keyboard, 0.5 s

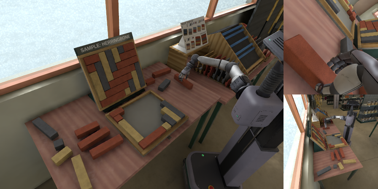R 423 872 1212, 0 100 0, -82 0 -57, 43, tips 13 12 105, 17 68 105, 3 67 105, -10 69 103. Base. Camera 1720, 4 66 75, 100 -6 0

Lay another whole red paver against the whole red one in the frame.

> f4 z2 thumb 0 -4 0 index 0 2 0 middle 0 1 0
